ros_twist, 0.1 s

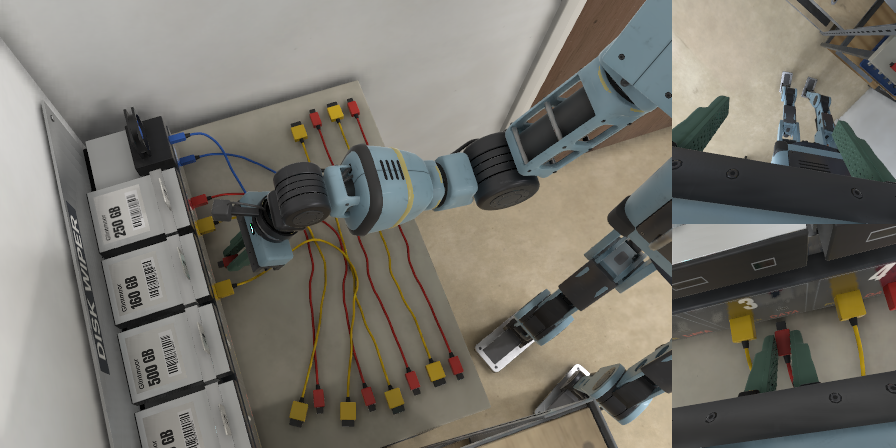R 514 -515 44, 53 -24 -81, -39 -92 1, 15. L 292 199 385, 0 0 -100, 0 -100 0, 110. Camera 599 -167 1030, -23 -27 -93, -75 66 0

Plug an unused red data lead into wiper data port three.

right_twist: {linear: {x: 0.020, y: -0.028, z: 0.006}, angular: {x: 0.06, y: -0.06, z: 0.09}}
right_gripper: {position: 0.000}
left_twist: {linear: {x: 0.000, y: 0.000, z: 0.000}, angular: {x: 0.00, y: 0.00, z: 0.00}}
left_gripper: {position: 0.110}
